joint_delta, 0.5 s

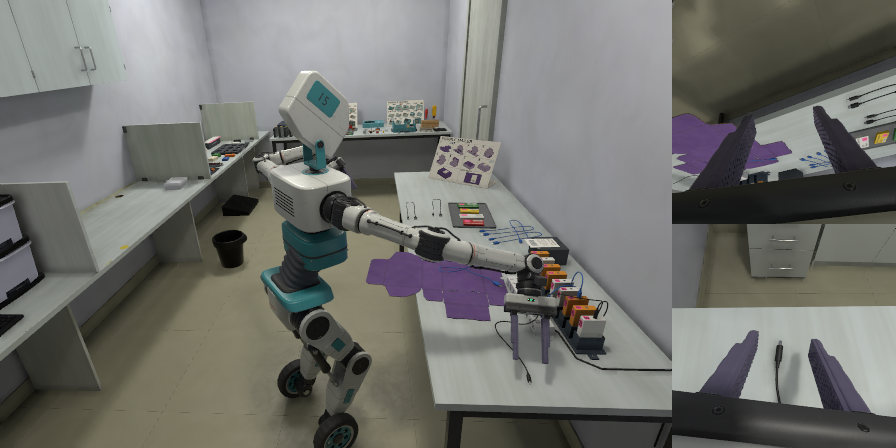R joints 77 73 -97 50 -121 92 117, 276 -797 67, -51 -49 -71, -69 72 0, 62. L joints 112 91 -101 115 -67 70 147, 427 330 212, 33 -47 -82, 82 58 0, 70. Torso joints 320. Base. Camera -564 -1269 860, 45 80 -40, 86 -51 -6

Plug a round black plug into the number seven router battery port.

R465480497465517462501462 L500499500500500500500500 B500500500
